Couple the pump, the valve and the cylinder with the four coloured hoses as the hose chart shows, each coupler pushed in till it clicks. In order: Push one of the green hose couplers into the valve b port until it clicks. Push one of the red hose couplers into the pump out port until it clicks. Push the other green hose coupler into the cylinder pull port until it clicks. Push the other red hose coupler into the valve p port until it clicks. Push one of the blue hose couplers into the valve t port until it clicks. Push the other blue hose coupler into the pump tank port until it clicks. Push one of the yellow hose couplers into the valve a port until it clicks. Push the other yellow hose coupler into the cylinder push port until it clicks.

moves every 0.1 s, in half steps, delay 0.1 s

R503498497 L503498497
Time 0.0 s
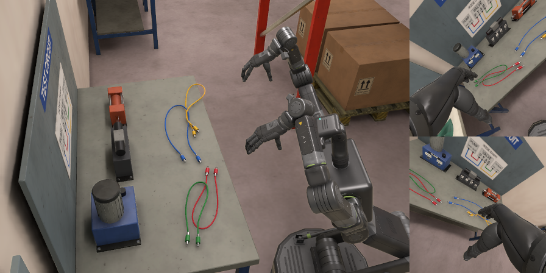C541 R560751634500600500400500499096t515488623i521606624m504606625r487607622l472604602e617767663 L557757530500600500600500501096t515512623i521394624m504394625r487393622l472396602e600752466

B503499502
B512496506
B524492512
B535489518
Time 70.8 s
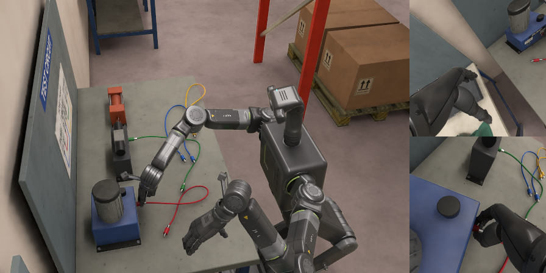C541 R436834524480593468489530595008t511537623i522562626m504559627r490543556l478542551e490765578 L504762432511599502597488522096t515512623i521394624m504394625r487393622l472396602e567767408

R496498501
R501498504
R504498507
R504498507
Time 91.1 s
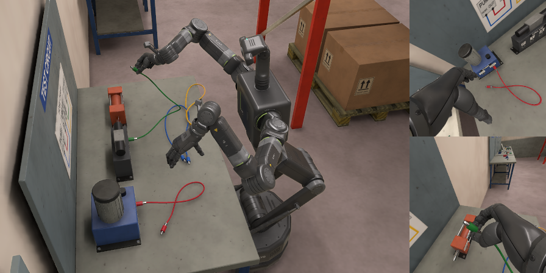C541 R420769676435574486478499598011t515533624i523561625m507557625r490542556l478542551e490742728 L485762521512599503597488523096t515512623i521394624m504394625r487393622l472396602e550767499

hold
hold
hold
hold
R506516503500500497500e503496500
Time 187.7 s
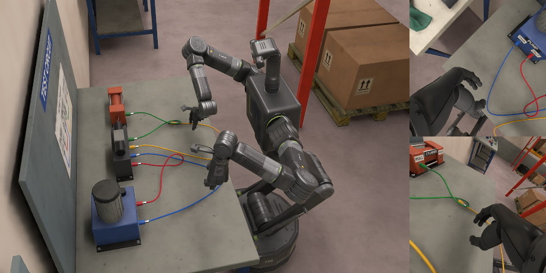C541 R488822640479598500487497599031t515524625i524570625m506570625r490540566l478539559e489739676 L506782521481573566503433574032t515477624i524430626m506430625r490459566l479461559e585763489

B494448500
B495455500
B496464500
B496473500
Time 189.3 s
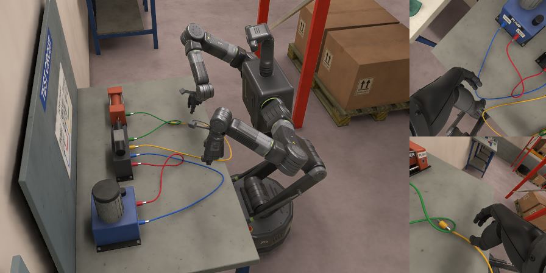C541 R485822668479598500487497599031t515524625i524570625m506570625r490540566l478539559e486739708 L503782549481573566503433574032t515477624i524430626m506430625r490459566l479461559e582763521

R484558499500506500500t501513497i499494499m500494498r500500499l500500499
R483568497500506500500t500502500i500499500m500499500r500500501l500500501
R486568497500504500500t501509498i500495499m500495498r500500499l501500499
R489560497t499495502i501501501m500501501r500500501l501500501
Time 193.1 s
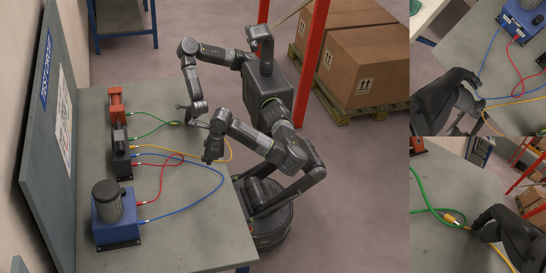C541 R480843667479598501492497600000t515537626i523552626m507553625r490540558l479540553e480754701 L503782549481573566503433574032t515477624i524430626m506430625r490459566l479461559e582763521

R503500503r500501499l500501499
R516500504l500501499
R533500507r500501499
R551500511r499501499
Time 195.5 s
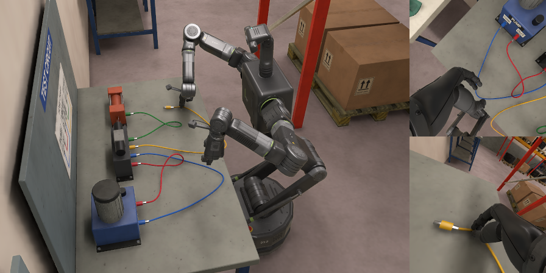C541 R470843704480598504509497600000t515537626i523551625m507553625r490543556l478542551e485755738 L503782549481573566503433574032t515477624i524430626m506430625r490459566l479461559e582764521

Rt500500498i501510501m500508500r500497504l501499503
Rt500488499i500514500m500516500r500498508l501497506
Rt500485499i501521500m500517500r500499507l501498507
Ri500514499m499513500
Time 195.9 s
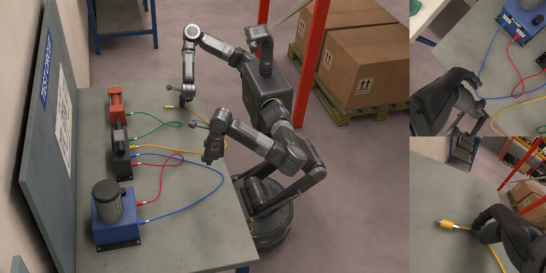C541 R470844704480598505509497600006t515537624i524557626m507559625r490540560l479540554e485755738 L503782549481573566503433574032t515477624i524430626m506430625r490459566l479461559e582764521

Rt500494500i500507500m499507500
Rt500499500m500501500r500500502l500500501
Rm500499500l500500501
Rm500498500
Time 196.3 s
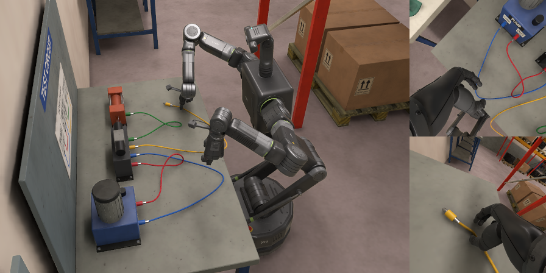C541 R470844704480598505509497600032t515523624i524570625m506572625r490540566l479539559e485755738 L503782549481573566503433574032t515477624i524430626m506430625r490459566l479461559e582764521

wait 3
R501498501
R499494501
R493478499
R483462497500496500500e510472501
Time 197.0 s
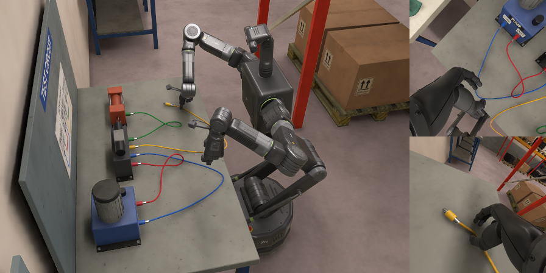C541 R470843704480598505509497600031t515524624i524570626m506570625r490540566l479539560e485754738 L503782549481573566503433574032t515477624i524430626m506430625r490459566l479461559e582764521

R470450493500486500500
R462448488499478501500
R462460488499480501500
R467472490500486500500
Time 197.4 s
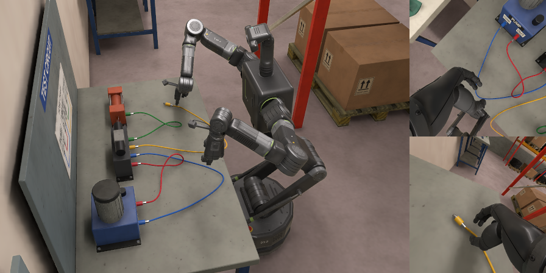C541 R463833701479598502498498600031t515524624i524570626m506570625r490540566l479539560e487748739 L503782549481573566503433574032t515477624i524430626m506430625r490459566l479461559e582763521

R482486496
hold
hold
hold
R496504507501508501500
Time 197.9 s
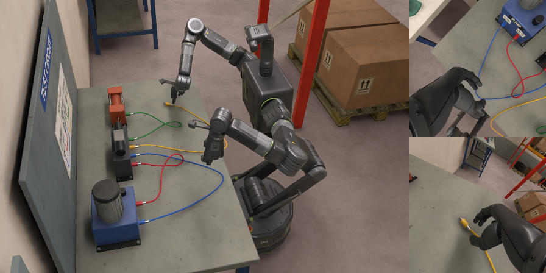C541 R460830700479598501494497600031t515524624i524570626m506570625r490540566l479539560e488747739 L503782549481573566503433574032t515477624i524430626m506430625r490459566l479461559e582763521

R489510514501518501500
R485516519500528500500
R485520519499536501500
R487524516499540501500
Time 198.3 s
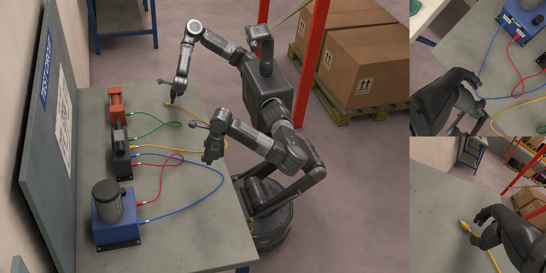C541 R458832702479598504506497600031t515524624i524570626m506570625r490540566l479539560e487749738 L503782549481573566503433574032t515477624i524430626m506430625r490459566l479461559e582763521

R487528513500540500500
R490534510500530500500
R492536509500520500500
R494530506
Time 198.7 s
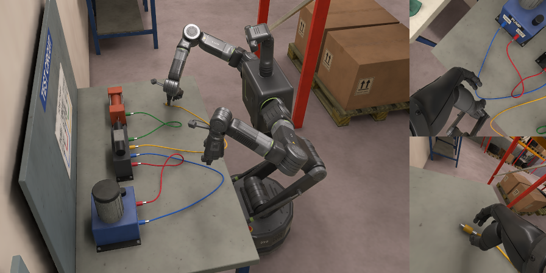C541 R455839705481598510532497595031t515524624i524570626m506570625r490540566l479539560e484755736 L503782549481573566503433574032t515477624i524430626m506430625r490459566l479461559e582763521

R499524504
R500514503
hold
Rm500500501
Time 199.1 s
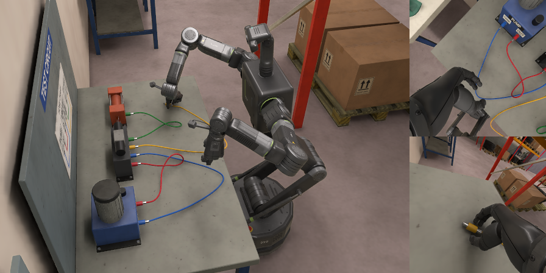C541 R454844705481598510536497593031t515524624i524570626m506570625r490540566l479539560e482758735 L503782549481573566503433574032t515477624i524430626m506430625r490459566l479461559e582763521

hold
Rt499502500i500497500m500498501
R501502501t500504500i500494500m500496501
hold
R501502501500500500500t500504500i500494500m500495500
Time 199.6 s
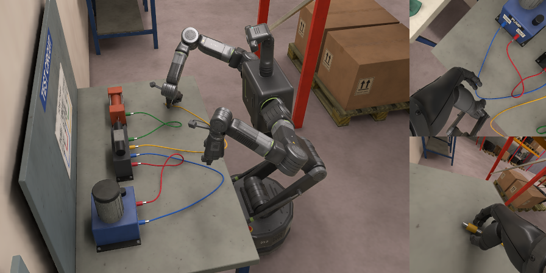C541 R454844706482598511536497593028t515525624i524568626m506569625r490540566l479539560e482758735 L503782549481573566503433574032t515477624i524430626m506430625r490459566l479461559e582763521

Rt500504500i500494500m500495500
R500504500501500501500t500504500i500494500m500495500
Rt500504500i500494500m500495500
R500504500501500499500t500499500i500499499m500495500
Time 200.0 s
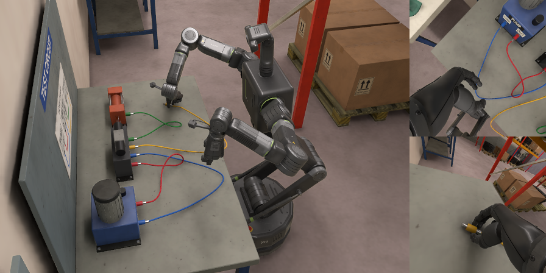C541 R454844705481597512536495593017t515530624i524560626m507564625r490540566l479539560e482758734 L503782549481573566503433574032t515477624i524430626m506430625r490459566l479461559e582763521

R501504501501500499500m500495500e498494490
Rm500495500e499498493
Ri499499500m500496500
Ri499500500m500496500
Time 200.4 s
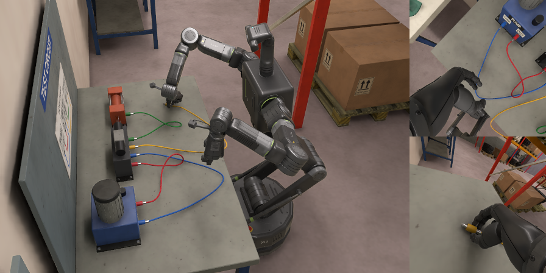C541 R454844705482597513536494593015t516529624i524560625m507558625r490540566l479539560e482757732 L503782549481573566503433574032t515477624i524430626m506430625r490459566l479461559e582763521

R499504501t499500500m499500500
Rt500509498i499497499m499498499r500500499l500500499
R500500500t501517495i499493497m499494497r500500497l500500497
R500482500t502522493i499490497m499491496l501500497
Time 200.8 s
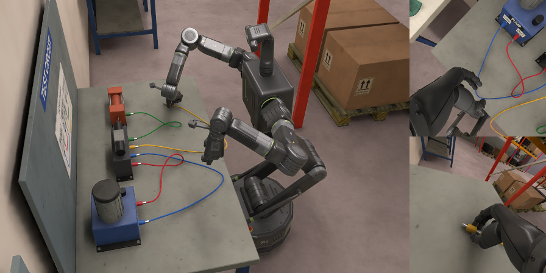C541 R454844705482597513536494593013t515531624i523560625m506558625r490540566l479539559e482757733 L503782549481573566503433574032t515477624i524430626m506430625r490459566l479461559e582763521

R499458501500498500500t502519494r500500497
R494432506499490501500t501512496i499493498m500494497r500500497l501501497
R489418511497478500500
R463420523497466500500t501515495i498492497m500493497r500500497
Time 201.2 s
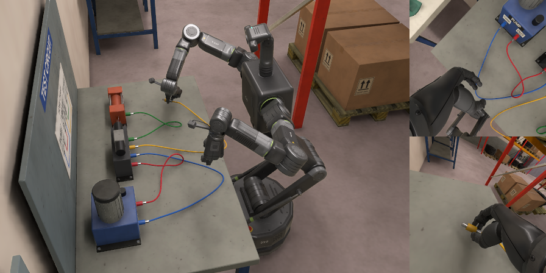C541 R453834706481598511531495595011t515532624i524560625m506557625r490540562l479540556e484753735 L503782549481573566503433574032t515477624i524430626m506430625r490459566l479461559e582763521

R437438536496456501500t502517495i498491497m500492497r500500497l500500498e530470541
R417470545496452501500t502519493i498490496m499491496l500500498
R413496546496452501500r500501497l500500498e515526551
R418510543497458500500l500501498e508550552
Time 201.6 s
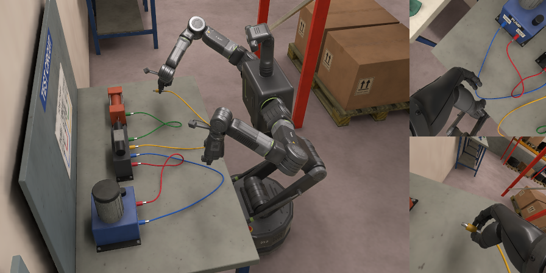C541 R439823712479598502500498600011t516532624i523559625m506557625r491540559l479540553e490747743 L503782549481573566503433574032t515477624i524430626m506430625r490459566l479461559e582763521

R431514539497468500500t501519494e506542540
R447510532499480501500r499501499e503528523
R463506520499488501500e499520510
R482504510499494501500e497518506
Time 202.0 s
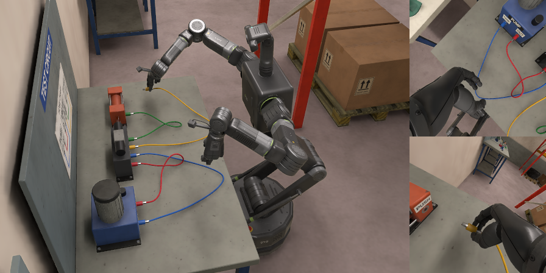C541 R425826719480598496480500598011t515532624i523560625m505557625r490542557l479541551e491755751 L503782550481573566503433574032t515477624i524430626m506430625r490459566l479461559e582763521

Rt501512496i499493498m501494497r500501499l500501499e500506503
hold
Rr500501499
R501498501t500513496
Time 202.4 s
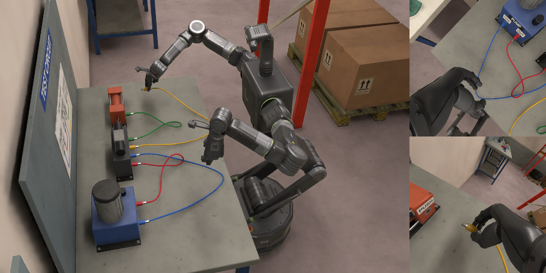C541 R424826720479598495478500598011t516532624i523560625m507557625r490542556l478542551e491757752 L503782549481573566503433574032t515477624i524430626m506430625r490459566l479461559e582763521

R499500501
R490506499
R476512496
R462516493501498499500
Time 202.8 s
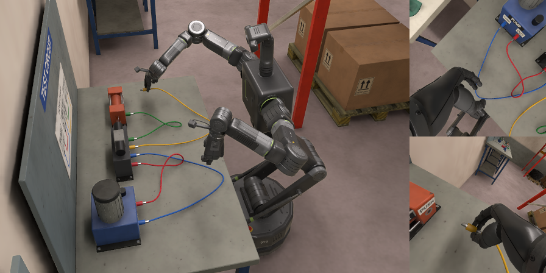C541 R422827720479598495478500598011t516532624i523560625m507557625r490543556l478542550e490757752 L503782550481573566503433574032t515477624i524430626m506430625r490459566l479461559e582763521

R450520491500498497500
R445522491500498497500
R443520489500498497500i499492497
R448514491t500516495i499491497m499493497
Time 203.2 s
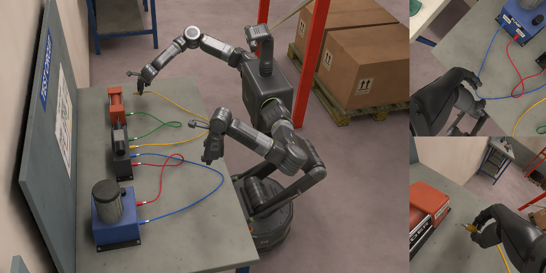C541 R411832718482598495477500597011t516532624i523560625m507557625r490543556l478542550e485761744 L503782549481573566503433574032t515477624i524430626m506430625r490459566l479461559e582763521

R456508491t500518494i499490496m499492496
R469502495t501519493
R479498496t500516495i499492497m499493497
R489496500t500513496i499494498m499495497
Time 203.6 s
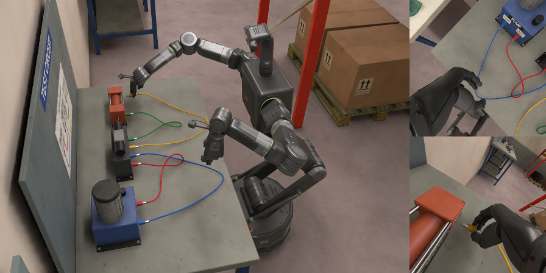C541 R402834715482598495477500597011t515532624i524559625m507557625r490543556l478542550e481765735 L503782549481573566503433574032t515477624i524430626m506430625r490459566l479461559e582763521

hold
hold
Rt501513496
hold
R497498503
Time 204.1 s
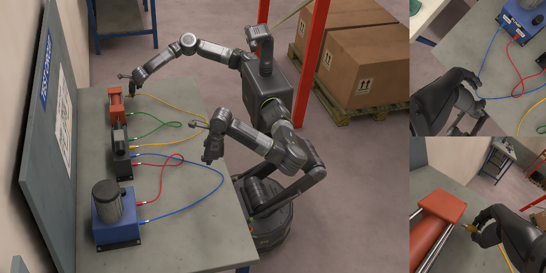C541 R401834715482598495477500597011t515532624i524560625m506557624r490543556l478542550e480765734 L503782549481573566503433574032t515477624i524430626m506430625r490459566l479461559e582763521

R492500503
R492500503
R493498501
R492496500
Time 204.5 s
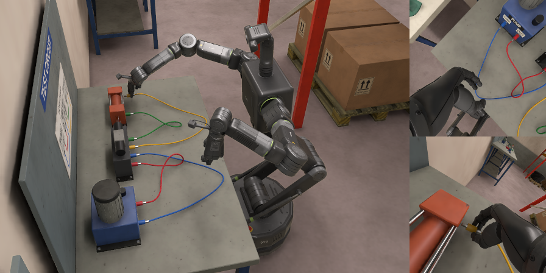C541 R400834716482598495477500597011t515532624i524560625m506557624r490543556l478542550e480766733 L503782549481573566503433574032t515477624i524430626m506430625r490459566l479461559e582763521

R492498500
R490498499
R490498499
hold
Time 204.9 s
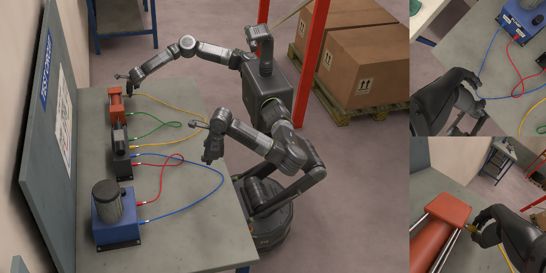C541 R397834715482598495477500597011t515532624i524560625m506557624r490543556l478542550e479767731 L503782549481573566503433574032t515477624i524430626m506430625r490459566l479461559e582763521

Rt502515496i499492498m500492497
Rt503517495i498491497m500491496
Rt504519494i498490497m500490496
hold
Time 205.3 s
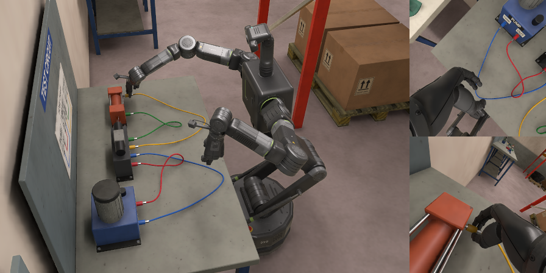C541 R397834715482598496477500597011t514532624i523559625m507557625r490543556l478542550e479767730 L503782550481573566503433574032t515477624i524430626m506430625r490459566l479461559e582763521

Rt505524491i498488496m499489495l500500501
R494498497501504499500t507536482i497482492m498483490
R489496494501510499500t507540479i497480490m498481489
R486498489t508541478i497478490m498479488
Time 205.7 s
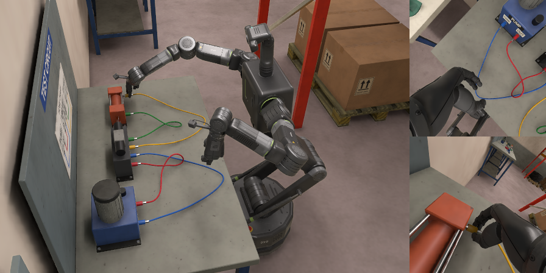C541 R397834715483598497479500598010t513533624i522559625m506557625r490543556l478542551e479768729 L503782550481573566503433574032t515477624i524430626m506430625r490459566l479461559e582763521

R484500487
R480502486t509540479
R477502480
R474502478t509540478i491481491
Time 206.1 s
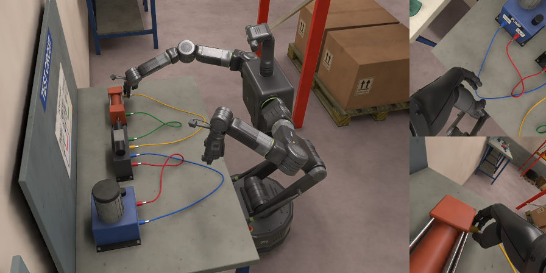C541 R395834714483599498482499598009t511533623i529557625m506557625r490543556l478542551e477770723 L504782550481573566503433574032t515477624i524430626m506430625r490459566l479461559e582763521

R473506476
R479506479
Rt510539479i501477490
R486506486496496504500
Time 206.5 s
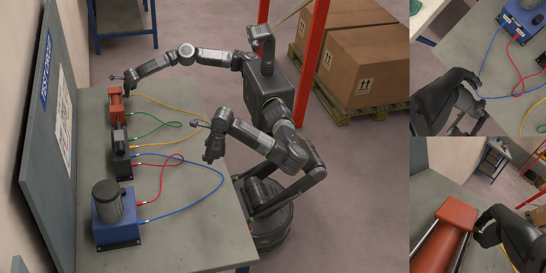C541 R393834713484599499483499599009t510534623i517560625m505558625r490543556l478542551e477772718 L504782550481573566503433574032t515477624i524430626m506430625r490459566l479461559e582763521

R491504492494496509500
R496504496494496511500
R499502499496496510500
R503502503496498510500
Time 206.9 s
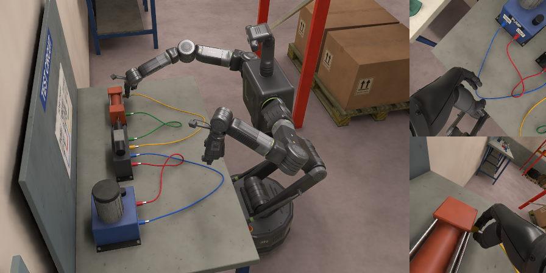C541 R394834713479598497482499598009t511534623i517560625m505557625r490543556l478542551e477770723 L503782550481573566503433574032t515477624i524430626m506430625r490459566l479461559e582763521

R506500503496498510500
R506500503
R503500503
hold
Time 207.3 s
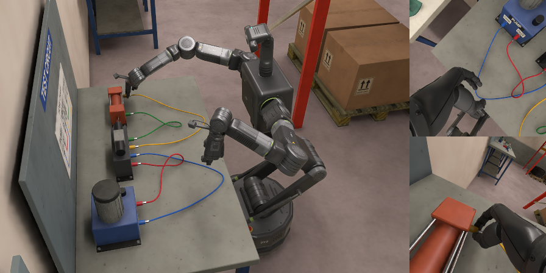C541 R394834714474596495481500598009t512534623i517559625m505557625r490543556l478542551e478768729 L503782549481573566502433574032t515477624i524430626m506430625r490459566l479461559e582763521

hold
Rt504522492i503487495m500489495 Lt500505500i500495500m500494500
Rt499500500i500501500m500499500 Lt500511500i500489500m500489500
Rt500499500m500501500 Lt500516500i500484500m500484500
Rt499499500i499502500m500502500 Lt500518500i500482500m500482500
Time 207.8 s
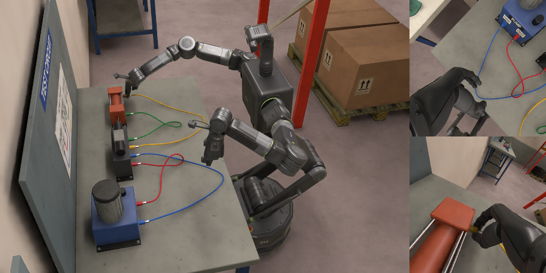C541 R394834714474596495481500598011t513532624i519560625m506557625r490543556l478542551e479768729 L503782549481573566503433574041t515481624i524425626m506425625r490459566l479461559e582763521

Rt500499499i499502500m500502499 Lt500518500i500482500m500482500
Rt500498499i499503500m500503500 Lt500518499i499484500m500482500
Rt501493500i501509500m500510500r500500503l501498503 Lt500515498m500485500
Rt502486500i501515500m501515500r500499504l500499503 Li500492499
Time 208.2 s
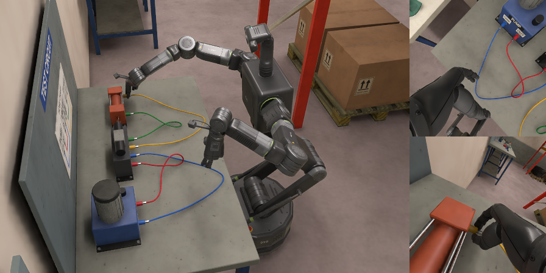C541 R394834714474596495481500598017t512529623i517563625m505560625r490543556l478542551e479768729 L503782549481573566503433574091t515506624i524400626m506400626r490459566l479461559e582763521

Rt502484501i503518500m501519500r500498507l501498505
Rt502483501i503519500m501519500r500499504l500499503
Rt501484500i503519500m500518500r500501503
Rt501483500i503517500m500518500r500500502l500500502
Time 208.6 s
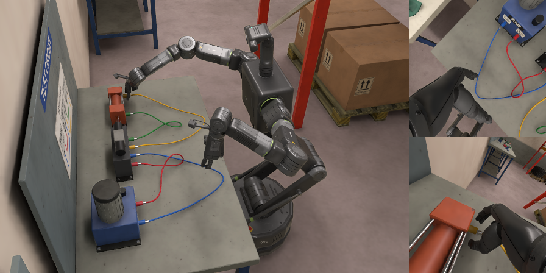C541 R394834714474596495481500598057t515511624i521584625m506582625r490541562l478540556e479768729 L503782549481573566503433574096t515512623i524396625m506394625r490459566l479461559e582763521

Rt500482499i502517499m500518500
Rt500484499i502512499m500516500r500500502
Ri501508499r500500502l501500502
hold
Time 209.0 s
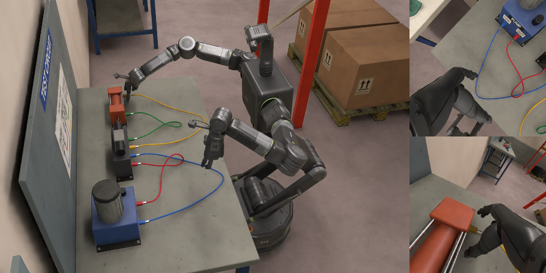C541 R394834714474596495481500598096t515492624i523603625m506602625r490541564l478540558e479768729 L503782549481573566503433574096t515512623i524396625m506394625r490459566l479461559e582763521

Rr500499501
hold
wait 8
R506488503
R516470504
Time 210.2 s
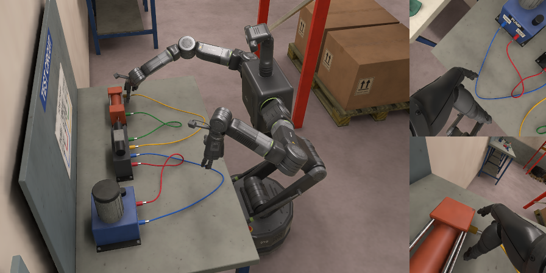C541 R394834714474596495481500598096t515487623i524605624m506606625r490541566l479539559e479768729 L503782549481573566503433574096t515512623i524396625m506394625r490459566l479461559e582763521

R531448508497500500500
R550432512491498497500
R565424514486494494500
R575426515479490493500e550454583
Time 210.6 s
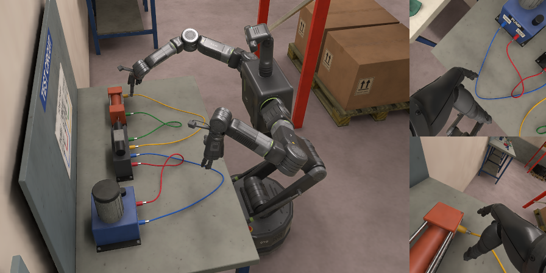C541 R400824715474596492480503598096t515487623i524605624m506606625r490541566l479539559e482761737 L503782549481573566503433574096t515512623i524396625m506394625r490459566l479461559e582763521

R585432516473488490500
R591438516470486488500
R593440516467484485500
R595442515466484483500
